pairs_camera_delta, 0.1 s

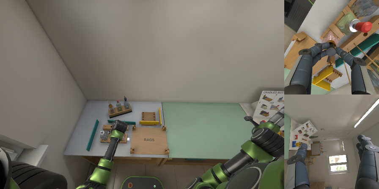R 634 108 520, 81 -47 36, -3 -65 -76, 126, tips 0 -75 146, 12 74 147, -12 74 147. L -185 317 912, 0 66 75, -60 -60 53, 15, tips 0 17 146, 12 -14 147, -12 -16 146. Base. Camera 1051, 0 -66 -75

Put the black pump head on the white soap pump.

R: position x=+0 y=+0 z=+0 index index_x=+0 index_y=+0 index_z=+0 middle middle_x=+0 middle_y=+0 middle_z=+0 | L: position x=+0 y=+0 z=+0 grip=-15 thumb thumb_x=+0 thumb_y=-11 thumb_z=-4 index index_x=+0 index_y=+5 index_z=-2 middle middle_x=+0 middle_y=+8 middle_z=-2 | base forward=+0 left=+0 turn_left=+0.0
